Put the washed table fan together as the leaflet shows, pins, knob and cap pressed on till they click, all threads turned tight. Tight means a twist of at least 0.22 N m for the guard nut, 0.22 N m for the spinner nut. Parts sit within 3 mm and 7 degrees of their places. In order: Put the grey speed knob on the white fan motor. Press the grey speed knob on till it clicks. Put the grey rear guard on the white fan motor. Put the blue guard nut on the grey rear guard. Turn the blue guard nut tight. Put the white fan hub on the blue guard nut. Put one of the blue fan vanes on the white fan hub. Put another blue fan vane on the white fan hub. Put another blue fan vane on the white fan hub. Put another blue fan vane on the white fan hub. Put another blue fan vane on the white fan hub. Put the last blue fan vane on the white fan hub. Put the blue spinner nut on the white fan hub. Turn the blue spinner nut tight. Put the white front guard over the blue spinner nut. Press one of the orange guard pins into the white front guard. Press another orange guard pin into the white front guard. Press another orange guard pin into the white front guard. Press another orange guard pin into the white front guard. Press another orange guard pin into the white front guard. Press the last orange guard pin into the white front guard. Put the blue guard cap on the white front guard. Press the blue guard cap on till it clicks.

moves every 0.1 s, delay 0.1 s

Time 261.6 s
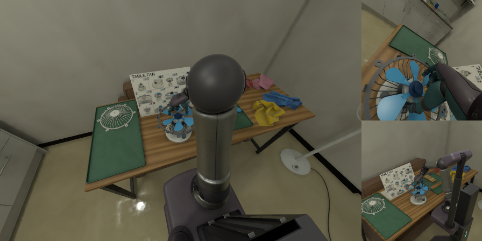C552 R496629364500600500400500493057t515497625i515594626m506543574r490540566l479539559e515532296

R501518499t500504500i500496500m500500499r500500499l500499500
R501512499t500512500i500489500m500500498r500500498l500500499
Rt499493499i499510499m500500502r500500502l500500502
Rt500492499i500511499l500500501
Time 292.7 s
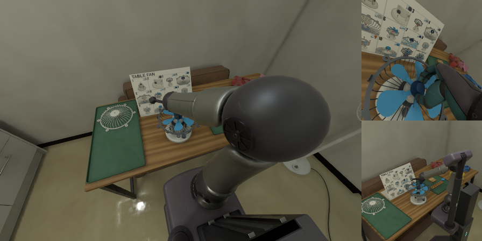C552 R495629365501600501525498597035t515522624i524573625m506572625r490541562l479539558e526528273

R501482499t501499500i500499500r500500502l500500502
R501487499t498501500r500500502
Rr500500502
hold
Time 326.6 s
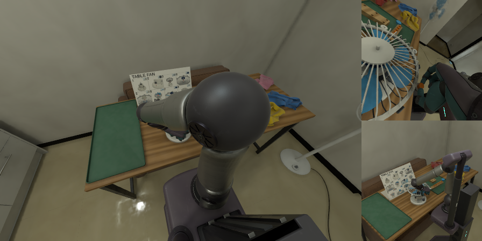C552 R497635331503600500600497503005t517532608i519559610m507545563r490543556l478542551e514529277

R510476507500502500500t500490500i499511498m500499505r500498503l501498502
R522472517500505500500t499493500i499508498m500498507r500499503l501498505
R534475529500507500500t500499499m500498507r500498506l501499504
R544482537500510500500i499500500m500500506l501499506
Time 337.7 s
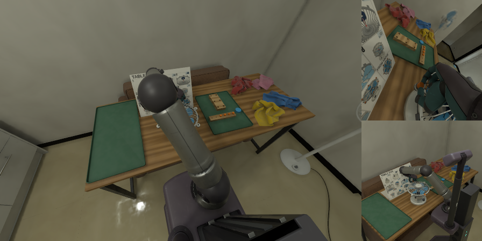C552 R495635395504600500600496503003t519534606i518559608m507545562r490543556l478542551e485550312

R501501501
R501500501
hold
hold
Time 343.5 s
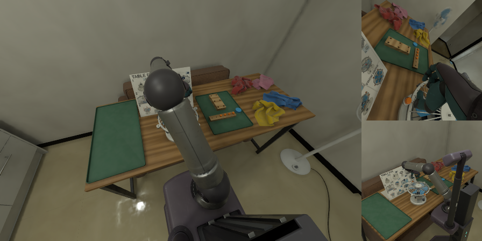C552 R505624394503600500600497494015t517526607i517569609m506543574r490540566l479539560e491546310

R560525498500511500500
R559528498500511500500
R558530498500511500500
R557532498500511500500
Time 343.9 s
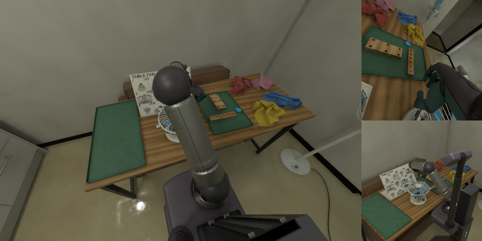C552 R526632394503600499598497480014t517526607i517568608m506543574r490540566l479539560e495547315

R556533498500510500500
R555534498500510500500e516516528
R554535498500510500500e518518529
R554536499500509500500e519520530
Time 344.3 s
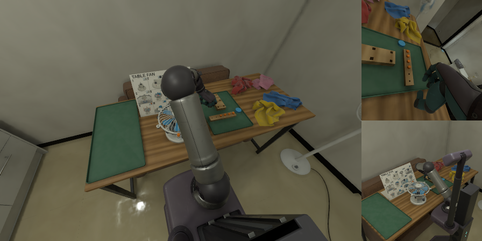C552 R546644393503600498594497467014t517526607i517568608m506543574r490540566l479539560e499552324

R553536499500509499500e519522530
R551535498501508499500e520523529
R543531498501506500500
R533524498501504500500
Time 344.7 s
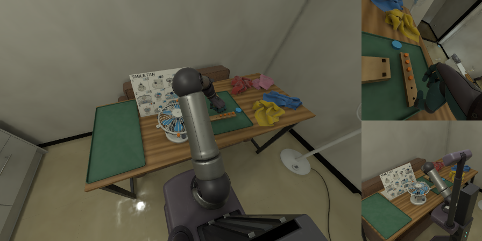C552 R564657393503600498590496457014t517526607i517568608m506543574r490540566l479539560e506559335

R520514499
hold
hold
hold
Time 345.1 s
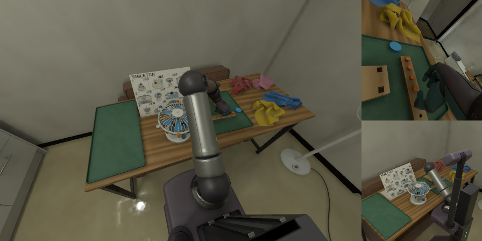C552 R573663393503600498588497454014t517526607i517568608m506543574r490540566l479539560e510563339

R500509500
R500518500
R500523500
R500519499
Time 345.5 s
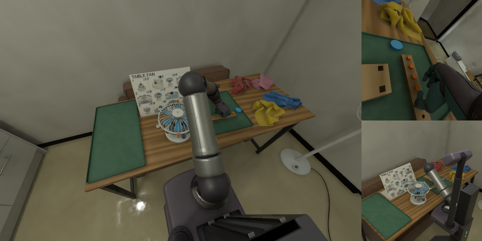C552 R573667393503600498589497454014t517526607i517568608m506543574r490540566l479539560e510565341

R500511499
R500505499
hold
hold
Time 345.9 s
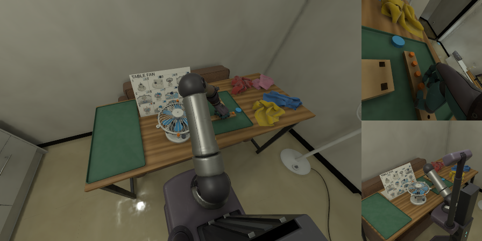C552 R573671393503600498589497454014t517526607i517568608m506543574r490540566l479539560e510568343

hold
Rt501504500i501495500
hold
Rt500504500i500495500
Ri500495500
Rt500502500i501495500
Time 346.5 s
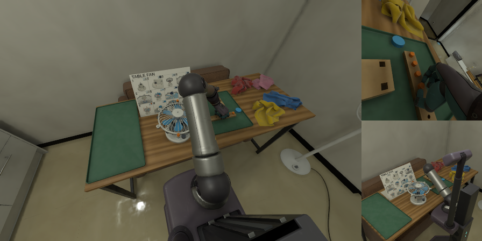C552 R573671393503600498589497454008t518530607i518564608m506543574r490540566l479539560e510568343

Rt500502500i501495500
Rt500503500i500495500
Rt500500499i500499499
Rt501503497i501496497m500501499r500501499l500500498
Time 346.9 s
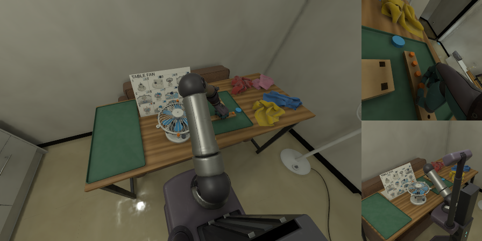C552 R573671393503600498589497454004t517532607i518559609m506543574r490540566l479539560e510568343

Rt501506496i501494496m501500497r500500497
Rt501507497i501493497l501500497
Rt500507497i501492496m500500497r500500497
R501495499m500500497r500500497l501501497
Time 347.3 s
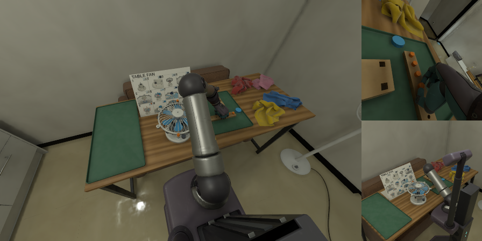C552 R573671393503600498589497454003t518533606i518559608m507543571r490540564l479539558e510568343

R500486499m500500497r500500497
R499473499m500500497r500500497l500500498
R497461498m500500497r500500497l500500498
R491452497500501500500
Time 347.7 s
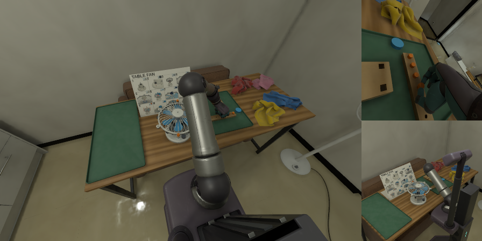C552 R573666393503600499589497454003t518533606i518559608m506543567r490540560l479540554e510564339

R481447494500502500500i502491496m500500497r500501498l500501498
R470447491500503500500
R462451489500504500500
R455457487499505500500m500501499r499501499l500501499
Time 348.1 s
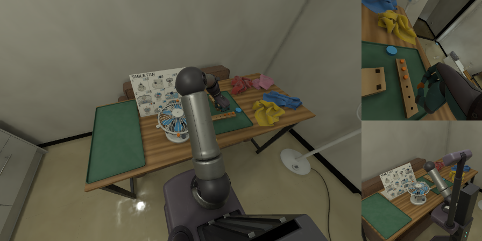C552 R567650392503600499588497452003t518533606i519559608m506543564r490541558l479540552e507556333

R451463486499506500500
R447468485499507500500
R445473484500507500500m500501499r500501499
R443477484500506500500e488489478
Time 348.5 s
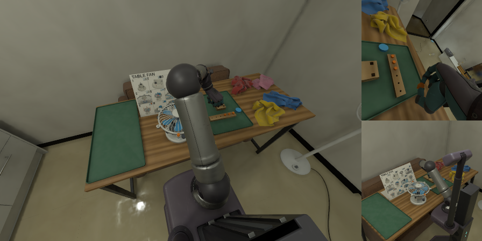C552 R548635387503600498584496445003t518533606i519559608m506544563r490541557l478541552e500549321

R443482484500506501500
R448486485500505501500
R456492487499504501500
R469496491499503500500
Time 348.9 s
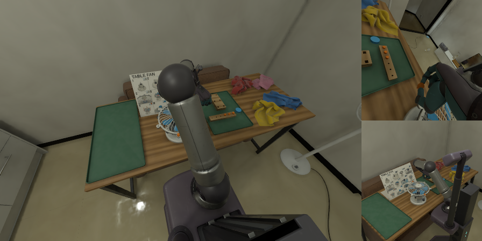C552 R531629382503600498580497440004t518533606i519559608m506545562r490542556l478541551e497546315

R484499495
hold
hold
hold
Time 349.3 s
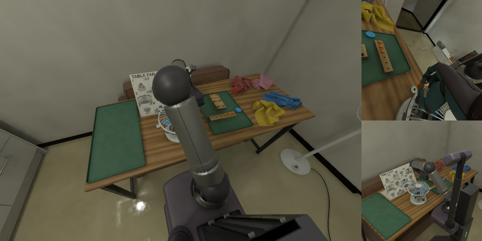C552 R523628380503600497578496438004t518533606i519559608m506545562r490542556l478541551e495546314

hold
hold
R502500499
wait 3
R500502499t501509495i502489493m500500501r500501500
R499505498t502518490i503482488m500500502r500500501l500500501
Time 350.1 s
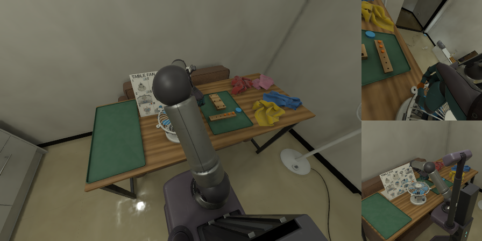C552 R523628380503600497578496438004t518533606i519559608m506545562r490542556l478541551e495546314

R499508498t503525484i504476481
R500509498m500499500r500501500l501500500
R501509499t503526482i505475480m500500499l500500499
R501508499r500501499
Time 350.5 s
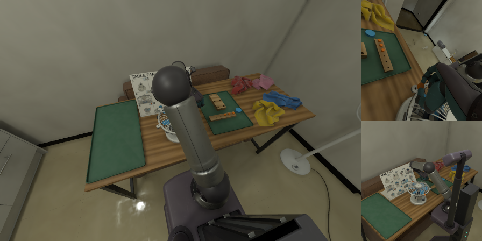C552 R522630379503600497578496438003t518533607i519558608m506545564r490542557l478541552e494546314

R501508500
R501508499
R501511499
R500514498
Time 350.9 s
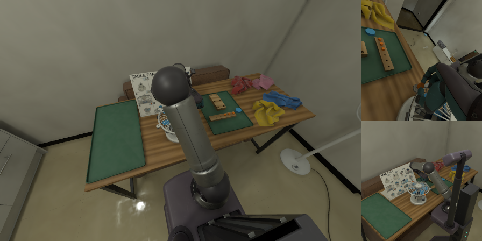C552 R522633379503600497578496438003t518534606i518559608m506545563r490543556l478541551e494547315

R500515498
R499516497
R498518497
R498515497
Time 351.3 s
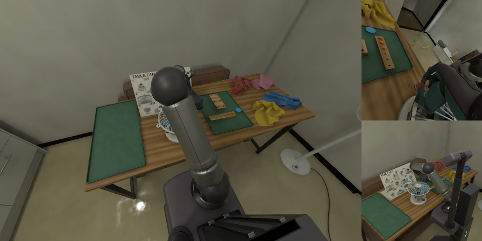C552 R522636380503600498578496438003t518534606i518559608m506545563r490543556l478541551e493548316

R498515497500500501500
R498514497
R499510498
R500505499
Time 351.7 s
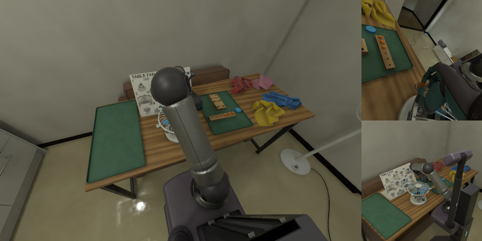C552 R522636380503600498579497438003t518534606i518559608m506545563r490543556l478541551e493548316

R501501499
R502497500
hold
R502497500
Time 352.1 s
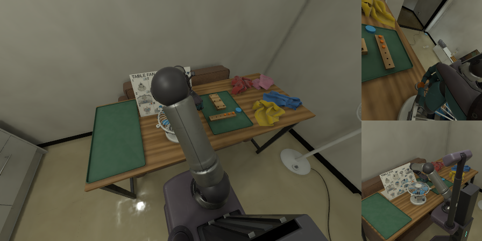C552 R522636379502600498579497438003t518534606i518559608m506545563r490543556l478541551e493548316

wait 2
R502497499t503520487i505479486
Rt501507496i502492496
R502496499t500499500i500501500
R502495500t500497500i500504499
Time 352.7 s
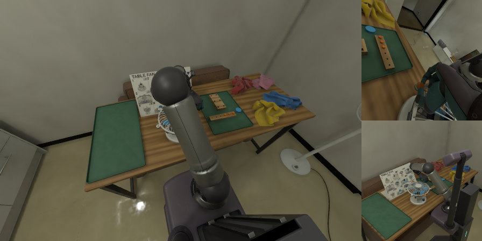C552 R522635379503600498578497438003t518533607i519559609m506545563r490543556l478541551e494548315

R505487501t500495500i499506499
R511481502500499500500t500491501i499510499m500499505r500498503l501499504
R526489505500498500500t500494500i499506500m500500506r500499503l500499503
R540504509500496500500t499498499m500500506r500498507l501498506
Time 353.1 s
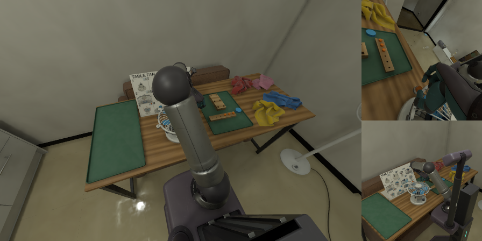C552 R524631380503600498579496439014t518526608i518567608m506544566r490542558l478541553e494547315

R550518513500495500500m500500506r500500504l500500503
R552526514500495500500m500499505r500500504l500500503
R552530513500495500500r500500502l500500502
R551531512500495500500r500500502
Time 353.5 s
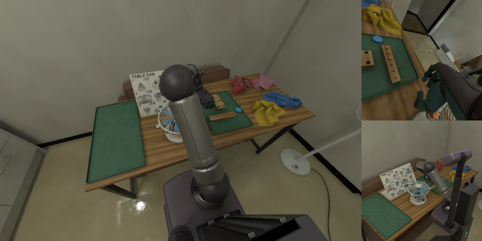C552 R541637385503600498582496443015t517526606i517568608m506544573r490542563l478540557e498549320

R550532512501495500500m500500501
R549532512501495500500r500499501l501500501
R549533512501495500500r500499501
R549533512500495500500
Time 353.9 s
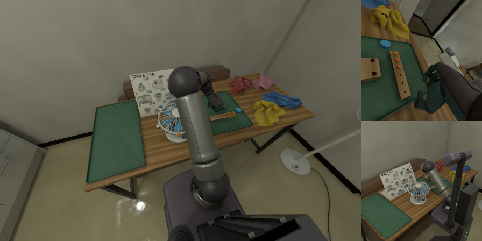C552 R558648389503600498585497448015t517526606i517568608m506544574r490541565l478539559e503554329

R549532512500496500500r500500501
R547530512501496500500r500500501e525522525
R541524510501497499500e523519520
R533517508
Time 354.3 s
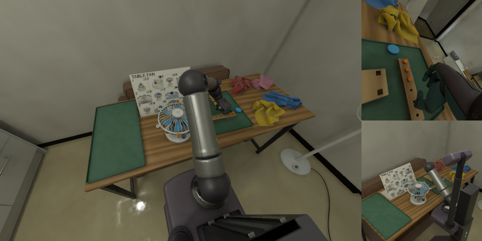C552 R575660394502600498588497452015t517526606i517568608m506544574r490540566l479540559e510562338

R519509505
R509504501501499500500
R502500500
R500499499
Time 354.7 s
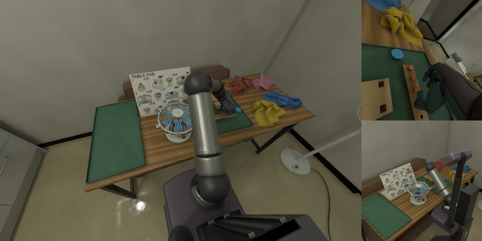C552 R582663395503600498589497454015t517526606i517568608m506544574r490540566l479540559e515566342

R500499499500500500500
R500501499
R499509499
R499517499
R499521499
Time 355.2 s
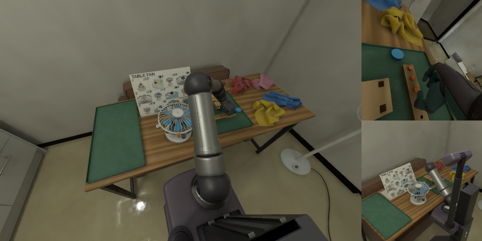C552 R582664395503600498589497454015t517526606i517568608m506544574r490540566l479540559e515566342

R499519498
R500512499
hold
hold
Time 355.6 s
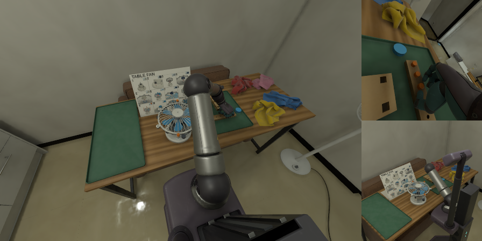C552 R581671395503600498589497454015t517526606i517568608m506544574r490540566l479540559e515570345

R500499499
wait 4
R499499499
hold
hold
hold
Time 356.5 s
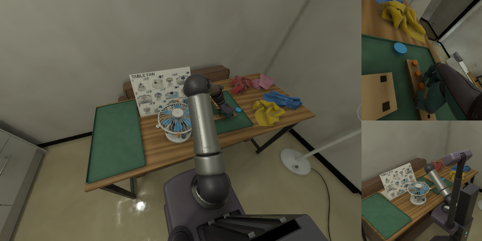C552 R581671395503600498589497454015t517526606i517568608m506544574r490540566l479540559e515570345

Rt501505500i501495500
hold
Ri501495500
Rt500502500i500495500
Ri500495500
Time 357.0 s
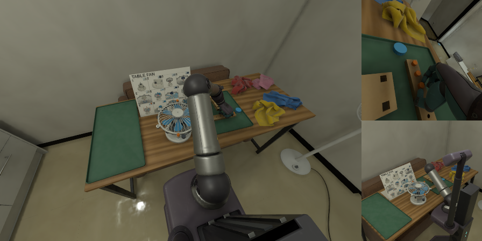C552 R581671395503600498589497454008t518530606i518563608m506544574r490540566l479540559e515570345

Rt500501500i501495500
Rt500503500i500497500
Rt500500499i500498499
Rt500503498i500496497m500500499r500500498l500500499
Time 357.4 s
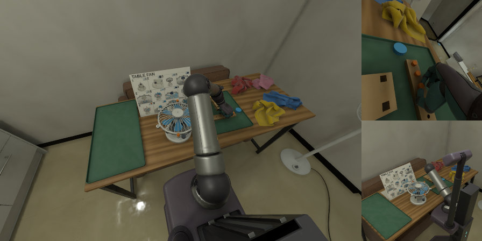C552 R581671395503600498589497454005t518532607i518559609m506544574r490540566l479540559e515570345

Rt501506497i502493496m500500497r500500497l500500497
Rt501507497
Rt501507497i502492496m500500497r500500497
R500498499m500500497r500500497l501501498
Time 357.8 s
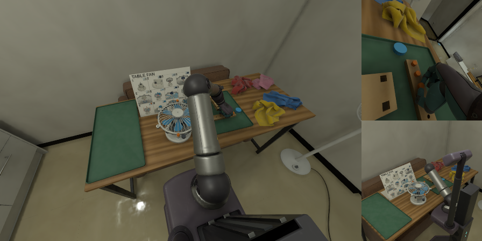C552 R581671395503600498589497454003t518533606i519558608m507544572r490540564l479540557e515570345

R500490499m500500497l501501498
R499479499t500507497m500500497r500500497l501501498
R493466498500498500500m500500497l500500498
R484457496500495500500m500500497r500500497l500500498
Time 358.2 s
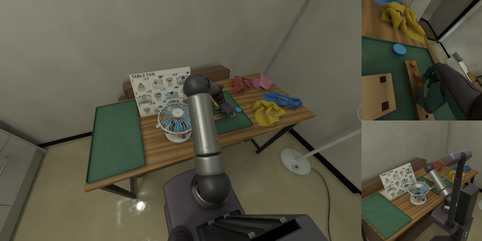C552 R581667395503600498589497454003t518533606i519559608m507544568r490540560l479541554e514566342

R471453494500489500500
R460453493500484500500m500500497r500501498l500501498
R452456492500480500500
R449459491500479500500
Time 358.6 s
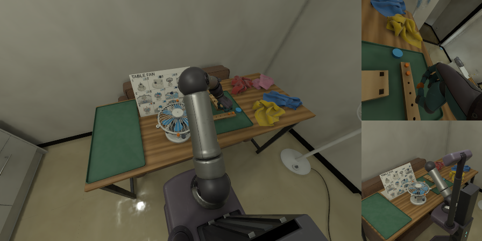C552 R572653394503600499593497464003t518533606i519559608m507544565r491541558l479541552e509557334

R448462491500478500500m500501499r499501499
R447464491500477500500
R447467492499476500500
R447469491499476500500t501507497r500502499
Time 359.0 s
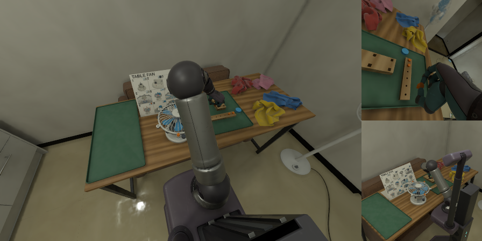C552 R554639391504600500599496490003t518533606i519559608m507545563r490542557l478542551e503545317

R447471492500477500500e505478459
R447472491500477500500
R447474491500477500500
R446476491500477500500
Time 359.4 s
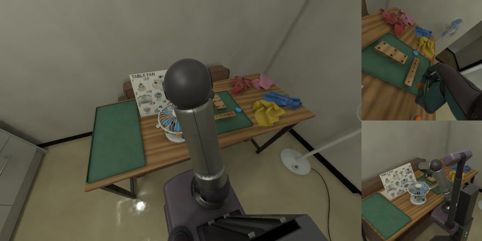C552 R535628389504600501598496519003t518533606i519559608m507545563r490543556l478542551e504537302

R446478491500477501500
R446479491500477501500
R446482491500477501500
R445484491500477500500
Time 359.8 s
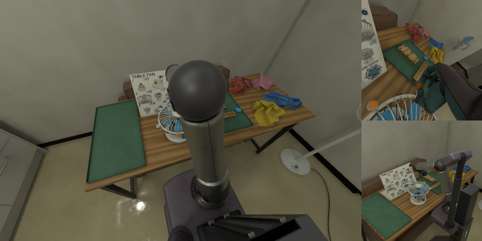C552 R516620386503600502589496546003t518533606i519559608m507545563r490543556l478542551e507532291

R444488491500477500500
R443491491500477500500
R441496490500477500500
R440503490500477501500
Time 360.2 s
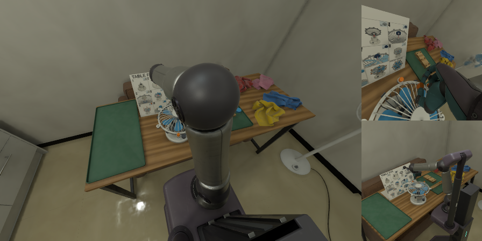C552 R496616383503600503573496569003t518533606i519559608m507545563r490543556l478542551e509531286

R442514490500479501500
R448524491500482501500
R460530493500488500500
R474530495500493500500
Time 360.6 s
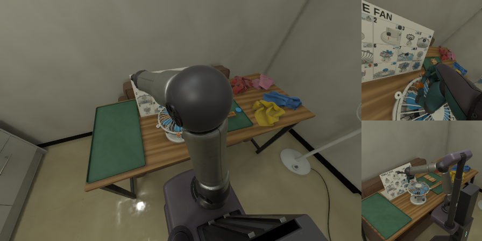C552 R475620380502600503552496585003t518533606i519559608m507545563r490543556l478542551e506532286

R487520497
hold
hold
hold
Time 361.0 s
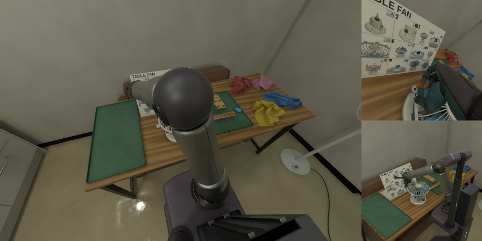C552 R468628379502600503547496588003t518533606i519559608m507545563r490543556l478542551e501533288

hold
Rt502507496
R502499500
hold
hold
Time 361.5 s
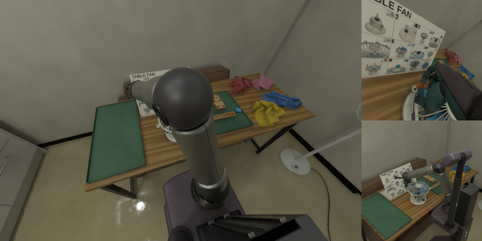C552 R468628379502600503547496588003t519533606i519559608m507545563r490543556l478542551e501533288

R504503500t501514493i502485492m500500501r500499501
R505506499t502522486i504478485l500500501
R505508499t503525483i505476482
R503508499t503527482i506475481l500500499
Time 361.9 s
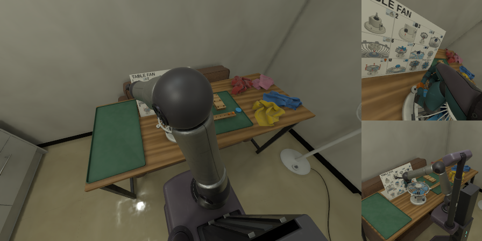C552 R468629379502600503547496588003t519533606i518558608m507545563r490543557l478542551e501534288

R502508499m500500499r500501499l500500499
R502508499
R502508499
R502508499
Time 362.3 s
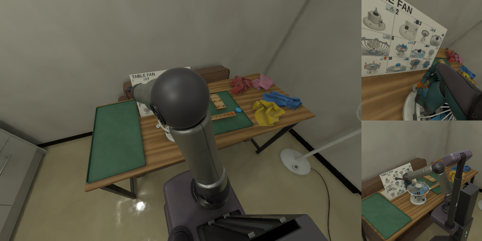C552 R469632379502600503547496588003t519534607i518558609m507545563r490543556l478542551e500534289

R502511500
R502513500
R503514499
R504515499
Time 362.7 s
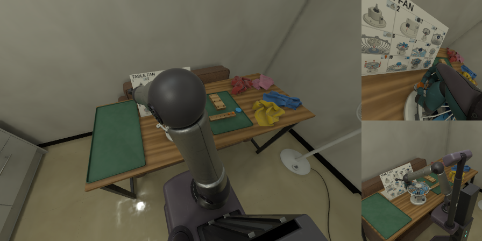C552 R469634379502600504547496588003t519534606i518559609m507545563r490543556l478542551e498535290

R504516498i506474479
R505519498
hold
R504518498
